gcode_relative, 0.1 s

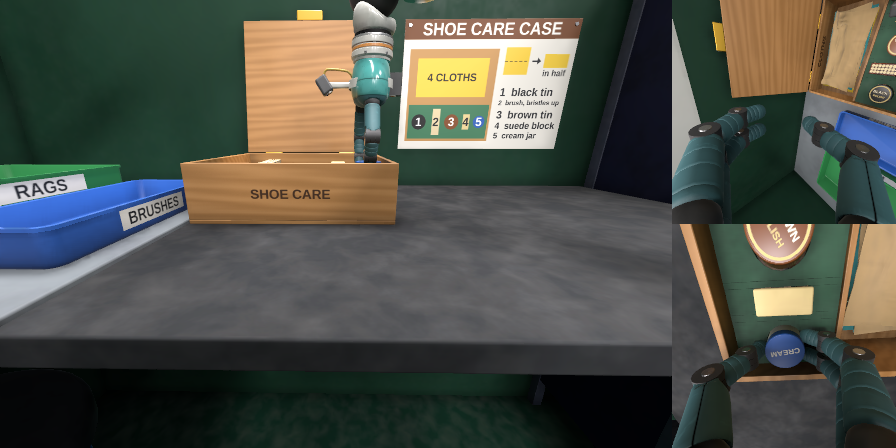R 638 -52 86, 0 1 -100, 100 -1 0, 35, tips 0 -27 146, 12 25 147, -12 26 147. L 657 170 414, 77 -1 -64, -64 -1 -77, 40, tips 0 29 146, 12 -28 147, -12 -28 147. Base. Head 0 17. Camera 182 0 124, 96 0 -29, 0 -100 0

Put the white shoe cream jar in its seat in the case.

T1 G91 G1 X0.0 Y0.0 Z0.0 A0.0 B0.0 C0.0 S36.3
T2 G91 G1 X0.0 Y0.0 Z0.0 A0.0 B0.0 C0.0 S40.1
